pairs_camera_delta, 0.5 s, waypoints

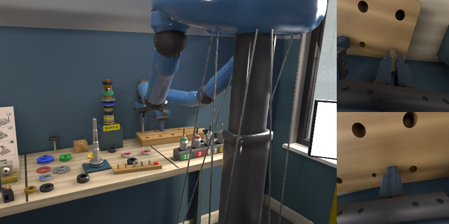R -42 108 1651, -2 97 24, -92 8 -39, 0. L -152 63 1592, -2 97 23, -92 7 -39, 13. Base. Camera 548, 2 -97 -24

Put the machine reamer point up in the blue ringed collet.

R: position x=+4 y=+18 z=+1 rotation rx=-0.3 ry=-0.4 rz=-0.1 grip=+1 | L: position x=+0 y=-12 z=-1 rotation rx=+0.4 ry=+0.1 rz=+0.0 grip=-13 | base forward=+0 left=+1 turn_left=+0.0
